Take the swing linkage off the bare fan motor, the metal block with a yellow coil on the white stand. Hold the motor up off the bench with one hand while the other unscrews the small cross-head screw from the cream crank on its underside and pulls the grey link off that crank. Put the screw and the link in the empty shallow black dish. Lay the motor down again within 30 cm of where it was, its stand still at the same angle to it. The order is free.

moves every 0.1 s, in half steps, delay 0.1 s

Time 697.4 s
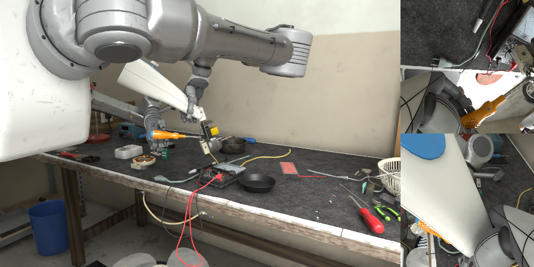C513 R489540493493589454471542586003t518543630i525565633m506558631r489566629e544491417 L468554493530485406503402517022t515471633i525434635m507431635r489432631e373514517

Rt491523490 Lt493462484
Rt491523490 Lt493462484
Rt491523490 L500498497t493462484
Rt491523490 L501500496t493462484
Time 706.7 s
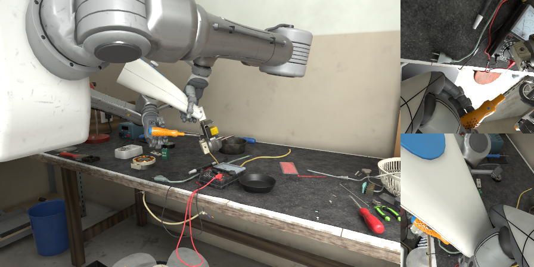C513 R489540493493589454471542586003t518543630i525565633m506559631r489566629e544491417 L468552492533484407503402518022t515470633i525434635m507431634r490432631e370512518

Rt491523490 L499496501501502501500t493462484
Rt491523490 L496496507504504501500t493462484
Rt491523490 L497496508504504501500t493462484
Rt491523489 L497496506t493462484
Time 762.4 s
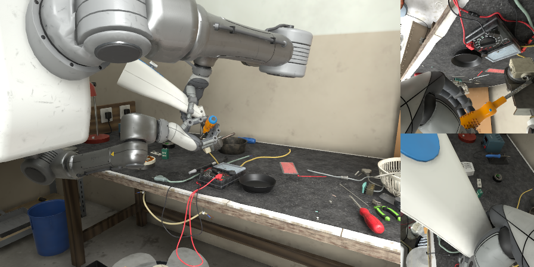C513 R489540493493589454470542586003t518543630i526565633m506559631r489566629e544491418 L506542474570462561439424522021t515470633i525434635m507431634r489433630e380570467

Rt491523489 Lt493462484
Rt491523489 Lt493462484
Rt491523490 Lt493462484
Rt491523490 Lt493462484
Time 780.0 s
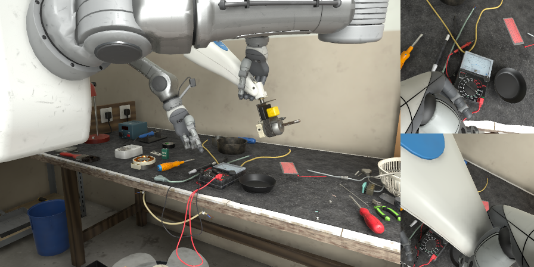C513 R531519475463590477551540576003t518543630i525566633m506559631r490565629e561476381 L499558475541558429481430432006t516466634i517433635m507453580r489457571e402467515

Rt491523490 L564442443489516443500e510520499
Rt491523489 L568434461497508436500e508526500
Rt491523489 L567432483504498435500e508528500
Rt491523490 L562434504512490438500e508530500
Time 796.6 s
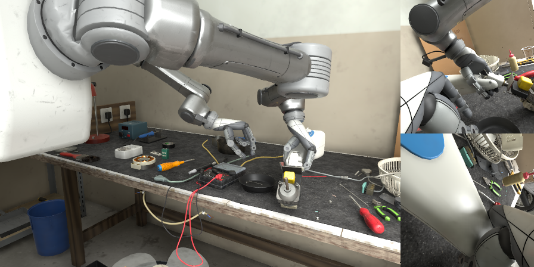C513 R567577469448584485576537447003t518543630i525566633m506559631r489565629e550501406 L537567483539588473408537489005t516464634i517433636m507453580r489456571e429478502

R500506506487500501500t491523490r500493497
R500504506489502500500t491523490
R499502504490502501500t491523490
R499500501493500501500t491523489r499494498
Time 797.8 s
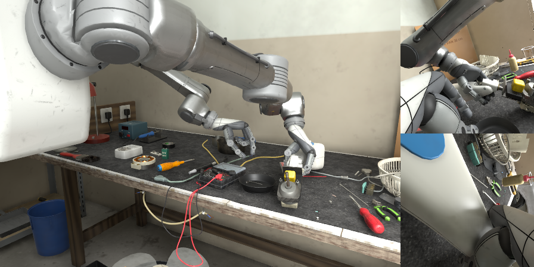C513 R569581472445580475574533441002t518543630i525565632m506559631r489565628e535506424 L536567483539588473408537489005t516464634i517433636m507453580r489456571e429478502

Rt491522490
Rt491523489i499491498
R492500491t491523489
Rt491523490
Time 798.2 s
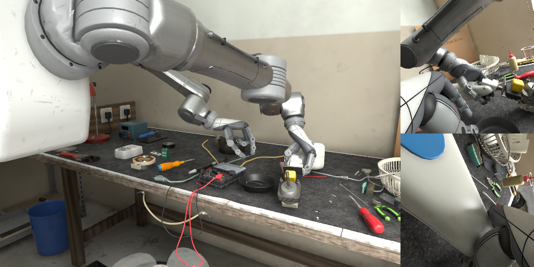C513 R569581473445580475574533441003t518543630i525565632m506559631r489565628e534506425 L537567483539588473408537489005t516464634i517433636m507453580r489456571e429478501

Rt491523490
R492504491497500503500t494517493i499493498r500495499
R492502494t497506498i500497500m500499500r500498500
R493500496t500499500i500501500m500501500r500501500
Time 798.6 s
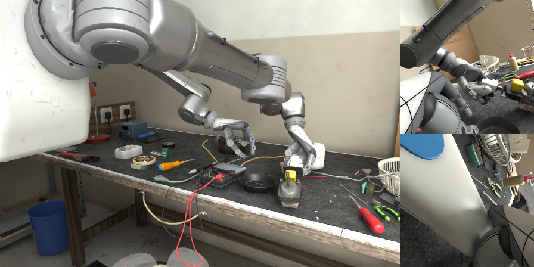C513 R569581473445580476574533442003t518543630i525565632m506558630r489565629e534506425 L537567483539588473408537489005t516464634i517433636m507453580r489456571e429478501

R492500497
Rm500501500
Rt500500499i500501500m500501500r500501500
Rt500498500i500502500m500503500r500502500
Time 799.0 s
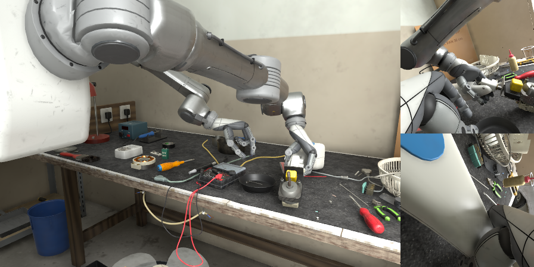C513 R570581473445580475574533441007t517541631i525567633m506560631r489567629e532507427 L537567483539588473408537489005t516464634i517433636m507453580r489456571e429478501

Rt498490502i500509502m500512502r500508501
Rt497481503i500517502m500520503r500514501 L496498499
Rt496475503i500522502m500519504r499517502
Rt496473501i500518500m500515502r499515501
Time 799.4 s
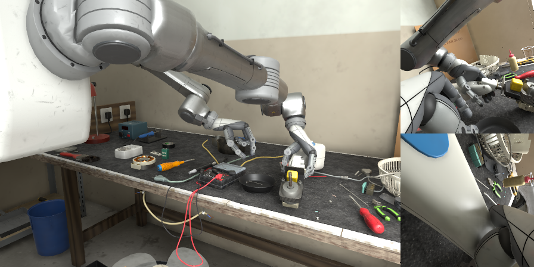C513 R570582473444579474574533441035t515527633i525581635m506576633r489578630e531507428 L537567483539588473408537489005t516464634i517433636m507453580r489456571e429478502

Rt497484500i500511500m500512501r500512501
Rt499492500i500508500m500511500r500510500
Rt499496500i500508500m500511500r500510500
Rt499494500i500510500m500511500r500510500
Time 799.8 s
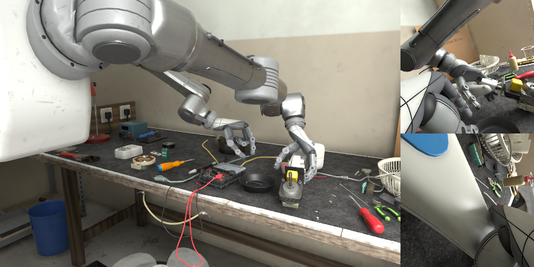C513 R569582473444579474574533441072t511507634i525598635m506592635r489595631e531507428 L537567483539588473408537489005t516464634i517433636m507453580r489456571e429478502

Rt499491500i500507501m500511500r500511500
Rt498490500i499506501m500510500r500510500
Ri500505500r500505500
Ri500502499
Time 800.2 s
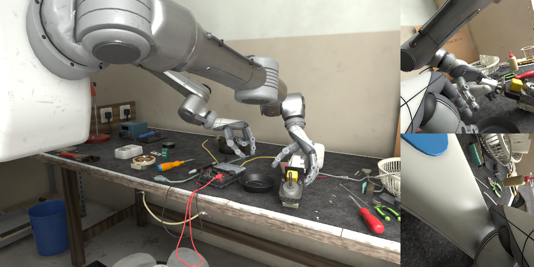C513 R569582473444579474574533441095t510496634i525609636m506606635r489608631e531507428 L537567483539588473408537489005t516464634i517433636m507453580r489456571e429478502

Rt500499500i500501499m500502500r500501500 L496498499
L493496501499498501500
Ri500499500 L487496504499494504500
R494490494 L480494511497490506500
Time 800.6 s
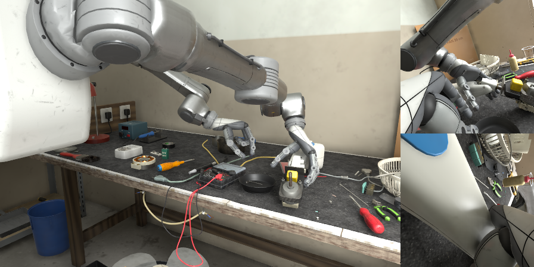C513 R569582473444579474574533441099t509494634i525610635m506608635r489609631e531507428 L536567483538588473408537488005t516464634i517433636m507453580r489456571e429478502

R496482493501500499500 L473492515496486507500
R500470492504500496500 L466492519496484510500
R504458487509500494500 L462490521494480511500
R510446485510500493500 L460490522496480513500
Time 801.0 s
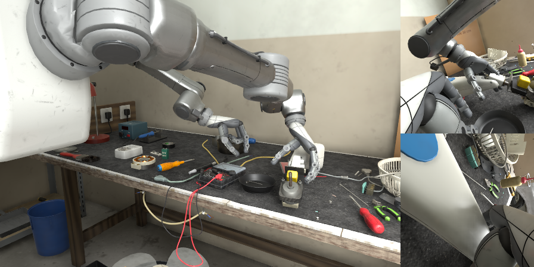C513 R570578473446580475575532442099t509494634i525608635m506608635r489609631e536505424 L531566487536590474407530478005t516464634i517433636m507453580r489456571e423477506

R512436483514500492500e555456441 L459494523496480513500
R512426480520500489500 L460494522494480511500
R513418476523500486500 L456496521494480511500
R514416475526496483500 L456496521496480513500
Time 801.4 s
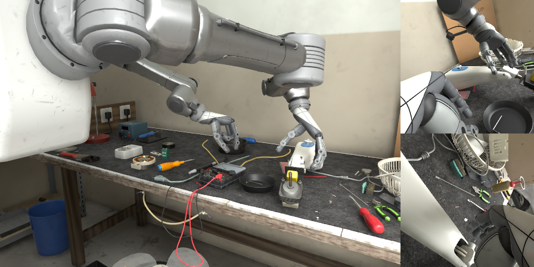C513 R573566470452586485577533446099t509494634i525608635m506608635r489609631e549496409 L523565493532592475410521463005t516464634i517433636m507453580r489456571e413481512

R514424475524490482500 L454498522496480513500
R514440478520484480500 L456502523496480513500
R512456483517478480500 L453506526496480513500
R512466486514474480500 L454508528497480511500
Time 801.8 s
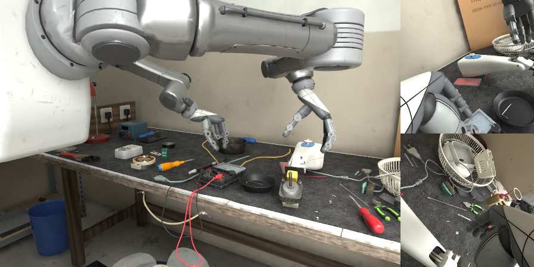C513 R577552466466594496586529458099t509494634i525608635m506608635r489609631e558487391 L515565498527593477414512450005t516464634i517433636m507453580r489456571e405481515

R512472486513470479500 L453508526497478511500
R512474486513470479500 L453510526498478513500
R510474485512470480500 L453510526498480513500
R510472485512472480500e510482456 L460510522500482511500
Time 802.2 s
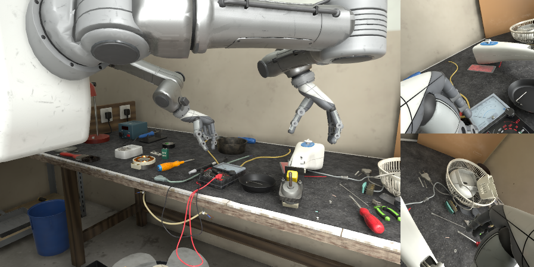C513 R581547463481598499596519479099t509494634i525608635m506608635r489609631e561484380 L505567504523595479422504437005t516464634i517433636m507453580r489456571e399480517

R512472486513472479500 L466508519500486508500
R512472486513472479500 L476504512500490506500
R510474485513470479500 L486502505
R510474485513470479500
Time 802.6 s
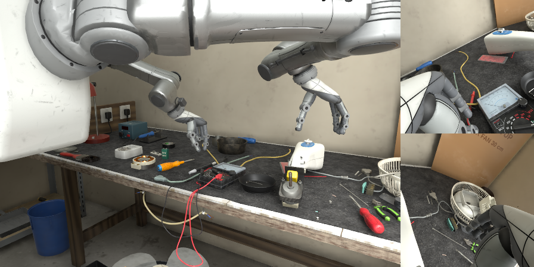C513 R584542461495600505600505501099t509494634i525608635m506608635r489609631e562480369 L499569508520596480428500430005t516464634i517433636m507453580r489456571e396480518

R510474485513472479500 L496500499
R510474487512474480500 L496498499
R509478489509476483500
R506484492507482487500
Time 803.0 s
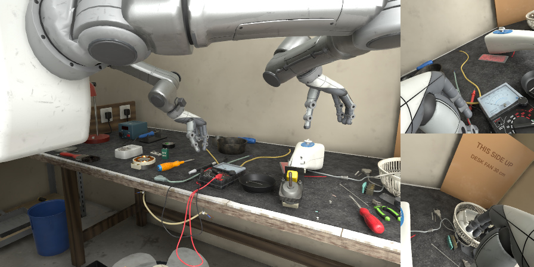C513 R587537458508599513597489521099t509494634i525608635m506608635r489609631e563478357 L499569508519596480428500430005t516464634i517433636m507453580r489456571e396480519

R503490492506490492500
hold
R499496499501498499500
hold
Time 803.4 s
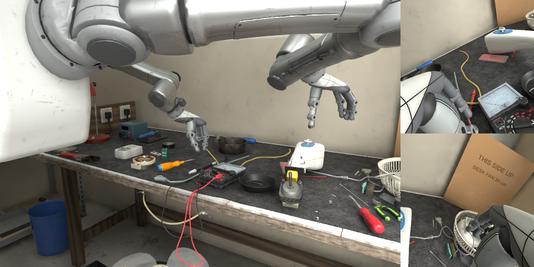C513 R588535457512598517595484527099t509494634i525608635m506608635r489609631e562477352 L499569508519596480428500430005t516464634i517433636m507453580r489456571e396480519

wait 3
Lt500501501i500497501
Lt498510503i499486503
Lt496526502i499469501
Lt494538499i500461497
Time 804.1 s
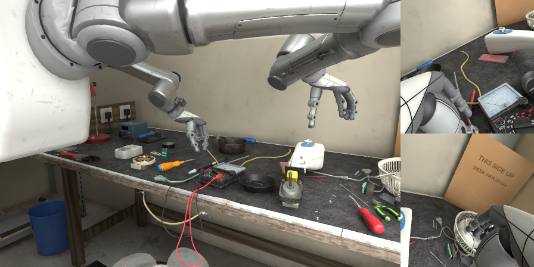C513 R589535457512598517595484527099t509494634i525608635m506608635r489609631e562477352 L499569508519596480428500430010t516467635i516428638m507453580r489456571e396480519

Lt495535496i501468494
Li501483496
hold
Li500497499
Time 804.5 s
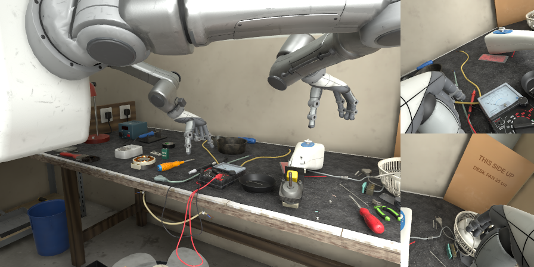C513 R589535457512598517595484527099t509494634i525608635m506608635r489609631e562477352 L499569508519596480428500430070t509507634i517389635m507453580r489456571e396480519

hold
L499500499t501493501i500504501
L499502499t502490501i500507502
L499508499t502488501i500509501
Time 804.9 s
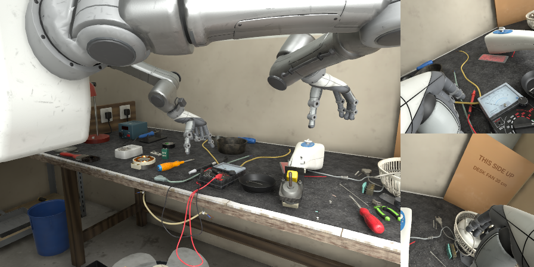C513 R589535457512598517595484527099t509494634i525608635m506608635r489609631e562477352 L499569508519596480428500430068t509506633i517391635m507453580r489456571e396480518

L500512497t502489500i500508499
L501516496t502489496
L503520494t502489493i499503498
L501522496t502490490i499503499
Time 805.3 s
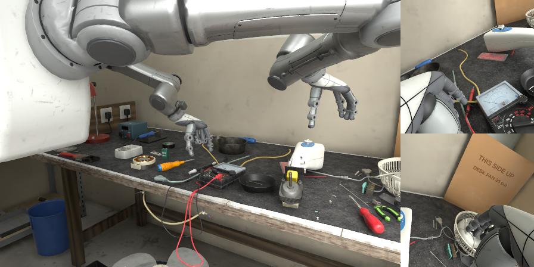C513 R589535457512598517595484527099t509494634i525608635m506608635r489609631e562478352 L500572507519596480428500430046t512490632i517402636m507453580r489456571e397482518

L501520496t502491492i499507497
L501520496t502490495i500510493
L502522493t501492498i500510490
L503522494i501509491
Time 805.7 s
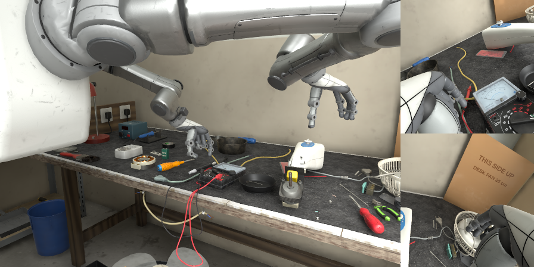C513 R589535457512598517595484527099t509494634i525608635m506608635r489609631e562477352 L501577507519596480428500430029t515478623i516412630m507453580r489456571e399485518

L503520494i501509495
L501520496i501510498
L500520494t500499500i501511500
L501518496t501497500i501505500
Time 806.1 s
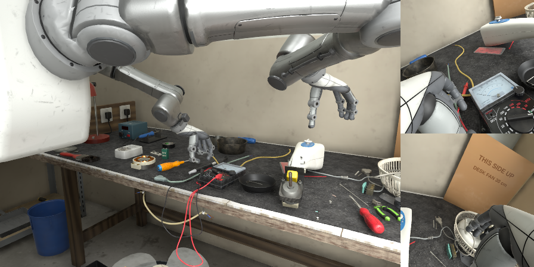C513 R589535457512598517595484527099t509494634i525608635m506608635r489609631e562477352 L502582506519596480428500430020t515475622i517424623m507453580r489456571e400489517

L501514496t501495500i501505500
L500510497
L499504499t501495500i500503500
Lt500499500
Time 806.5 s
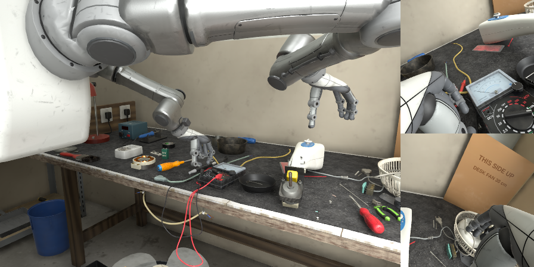C513 R589535457512598517595484527099t509494634i525608635m506608635r489609631e562477352 L502585505519596480428500430012t516470622i518431623m507453580r489456571e401492516

Lt501494499i501506498m500500498r500500498
Lt500498500i500501500m499500500r500500501
Lt500496499i500504499m500500499r500500499
Lt500501500i499497501m500500501r500500501
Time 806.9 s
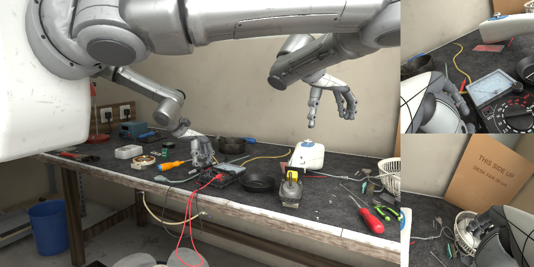C513 R589535457512598517595484527099t509494634i525608635m506608635r489609631e562477352 L502585505519596480428500430006t517466622i519434623m507453579r489456570e401492516

hold
hold
Lt500501501
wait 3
L497500500
hold
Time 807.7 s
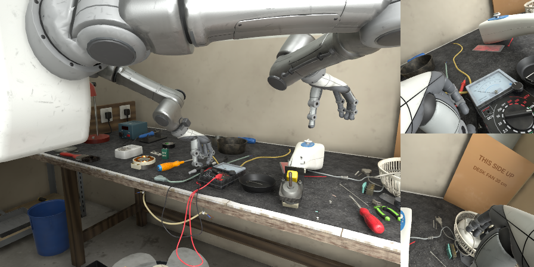C513 R589535457512598517595484527099t509494634i525608635m506608635r489609631e562478352 L502585505519596480428500430009t517467622i518431624m507453580r489456571e401492516

hold
hold
L499502499500498500500
L500506497
L501512496501498501500
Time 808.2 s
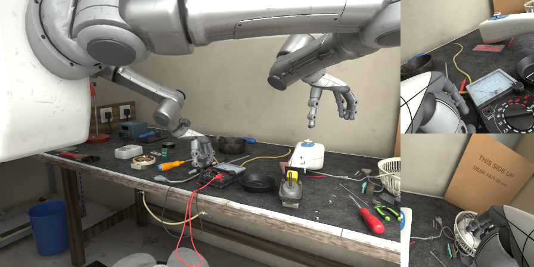C513 R589535457512598517595484527099t509494634i525608635m506608635r489609631e562478352 L502585506519596480429500430009t517467623i518431624m507453580r489456571e402492516

L504518496503496500500
L504520496
L504518496501496501500
L501514496
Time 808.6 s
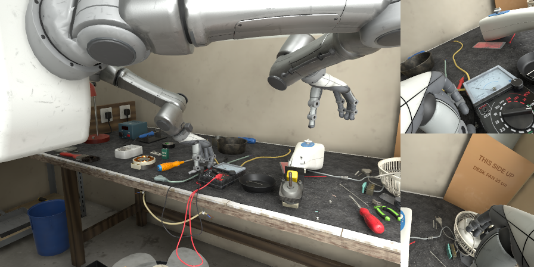C513 R589535457512598517595484527099t509494634i525608635m506608635r489609631e562478352 L504589505519596482430500428009t517467623i518431624m507453580r489456571e403495515

L501512496
L499508499
L499504499
hold
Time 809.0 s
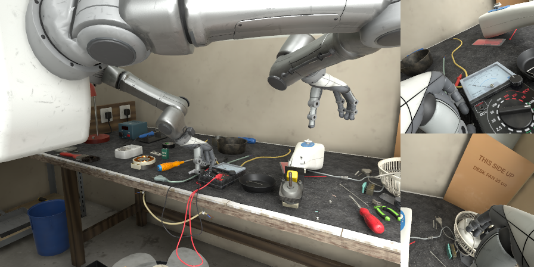C513 R589535457512598517595484527099t509494634i525608635m506608635r489609631e562478352 L504592504519597482431500428009t517467623i518431624m507453580r489456571e405497514

hold
hold
L497500497501500501500
L499504496504500504500
L501506496504500504500
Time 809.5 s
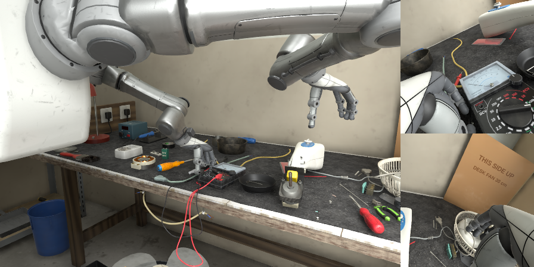C513 R589535457512598517595484527099t509494634i525608635m506608635r489609631e562478352 L504593504518597482431500428009t517467623i518431624m507453580r489456571e405498514

hold
L497502500
hold
L496500499
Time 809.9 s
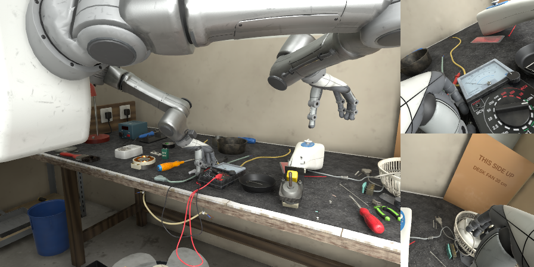C513 R589535457512598517595484527099t509494634i525608635m506608635r489609631e562478352 L505594504516597484431500428009t517467623i518431624m507453580r489456571e407498513

L499500499
hold
hold
hold
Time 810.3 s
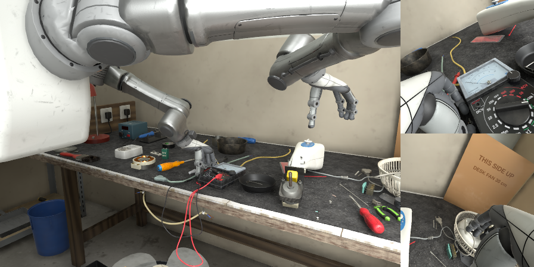C513 R589535457512598517595484527099t509494634i525608635m506608635r489609631e562478352 L505594504516597484431500428009t517467623i518431624m507453580r489456571e407498513

hold
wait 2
L497500497
L497502497
hold
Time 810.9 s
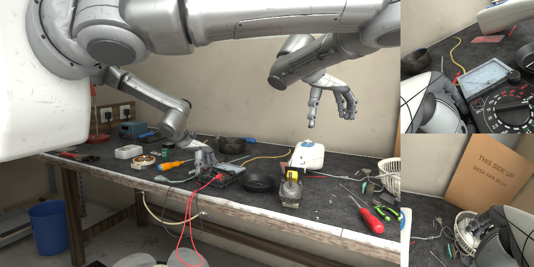C513 R589535457512598517595484527099t509494634i525608635m506608635r489609631e562478352 L505594504516597484431500428009t517467623i518431624m507453580r489456571e407498513

L499502499
hold
hold
Li500500501
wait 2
Lt500496500i500503501
Lt501494500i500504501
Li501505500
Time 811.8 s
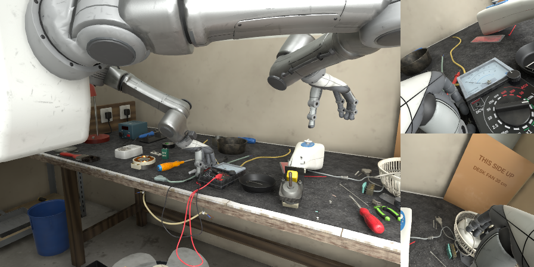C513 R588535457512598517595484527099t509494634i525608635m506608635r489609631e562478352 L505594504516597484431500427008t517467623i518432624m507453580r489456571e407499513

L496502496500500500500t501494500i500501500
Lt501494500
Lt501494500
Lt501494500
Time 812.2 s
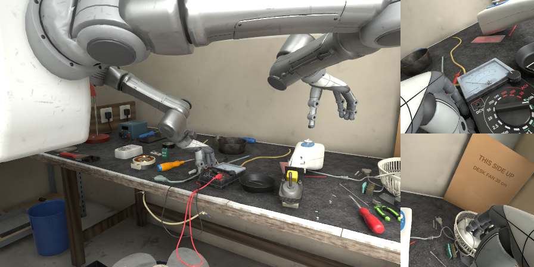C513 R589535457512598517595484527099t509494634i525608635m506608635r489609631e562478352 L505594504517597485431500427000t518458623i518433624m507453580r489456571e407499513

Lt501495500
Lt501495500
Lt500497499i501504499
Lt500495497i501508497m500500497r500500497
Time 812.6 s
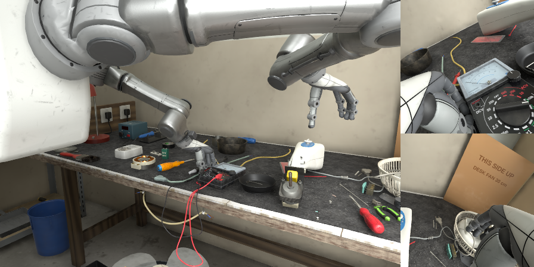C513 R589535457512598517595484527099t509494634i525608635m506608635r489609631e562478352 L505594504517597485431500427000t519452623i518432624m507453580r489456571e407499513

Lt500495497i501509497
Lt500497498i501506498m500500496r500500497
Lt500498499m500500497r500500497
Lm500500497r500500497
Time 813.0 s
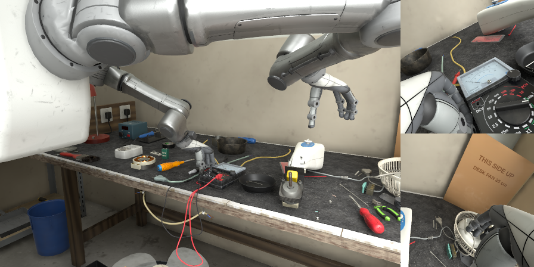C513 R588535457512598517595484527099t509494634i525608635m506608635r489609631e562478352 L505595504517597484431500427000t520450621i519437622m507453576r489456568e407499513

Lm500500497r500500497
L499502499m500500497r500499497
hold
Lm500499498
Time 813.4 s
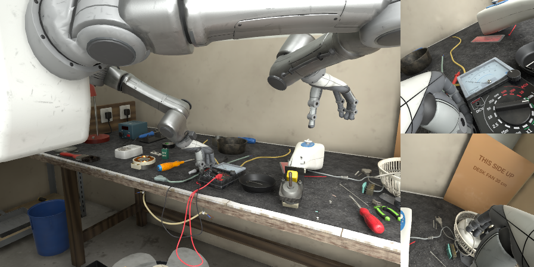C513 R588535457512598517595484527099t509494634i525608635m506608635r489609631e562478352 L505595504517597484431500427000t520450621i519437622m507453572r489456564e407499513

hold
hold
L497496500
L496492499
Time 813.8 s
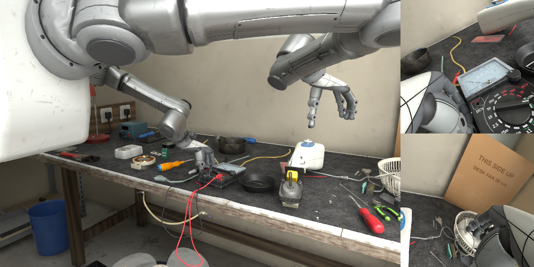C513 R588535457512598517595484527099t509494634i525608635m506608635r489609631e562478352 L505595504517597484431500427000t520450621i519437622m507452571r489455563e407499513

L496488499t500497499r500499499
L497486500t500499500i500501500r500499500
L496484501m500500501r500500501
L496484501m500500502
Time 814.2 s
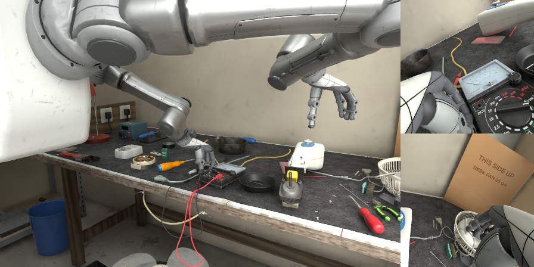C513 R589535457512598517595484527099t509494634i525608635m506608635r489609631e562478352 L505593504516597484431500427000t520450621i519438623m507452571r489455563e407498513

hold
L497494500t500499499i501503499
Lt500498499m500500499
Li501504499r500499499
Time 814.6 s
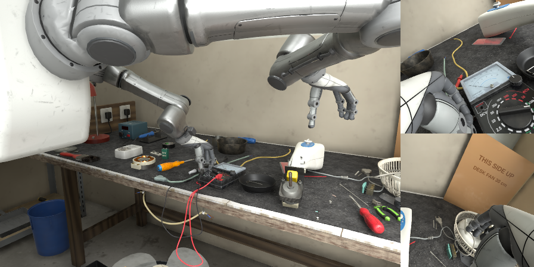C513 R589535457512598517595484527099t509494634i525608635m506608635r489609631e562478352 L504591504516597484431500427000t519451621i519438623m507452572r489455564e406496513

Lt500497498i500504498m500499497r500499498
Lt500498499i500503499r500499497
L499498499t499500500i500501500m500500499r500500499
L501496496m500501502r500501501
L504496493m500501503r500501503
